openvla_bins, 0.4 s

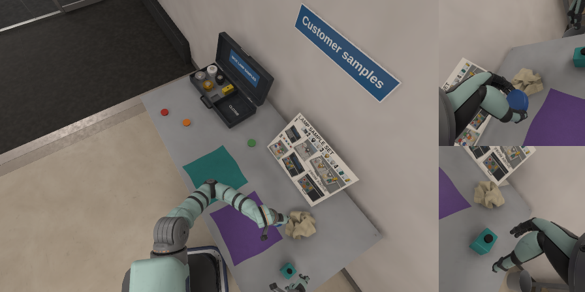R 318 583 912, 1 45 89, 85 -48 23, 69, tips 13 0 106, 18 80 106, 3 82 106. L 265 346 978, 2 43 90, -99 10 -3, 44, tips 13 -11 104, 18 -67 105, 3 -69 105. Base. Camera 1207, -2 -44 -90

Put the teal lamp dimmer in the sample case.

129 116 163 128 124 117 237 128 128 128 128 128 128 128 128 128 128 128 128 128 128 128 93 128 128 128 128 128 128 128 128 128 128 128 128
